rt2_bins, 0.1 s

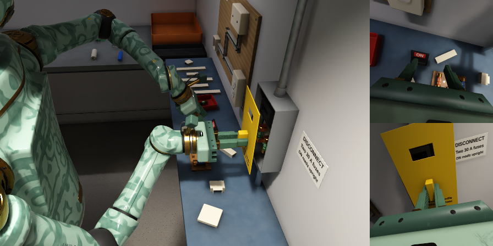R 574 -15 206, 98 -22 3, -22 -98 -1, 15. L 561 230 92, 59 -11 -80, -18 -98 1, 66. Base. Camera 275 -526 700, 21 76 -61, 96 -26 1

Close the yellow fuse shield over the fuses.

0 129 130 128 128 128 128 255 128 135 126 129 134 128 103 128 128 128
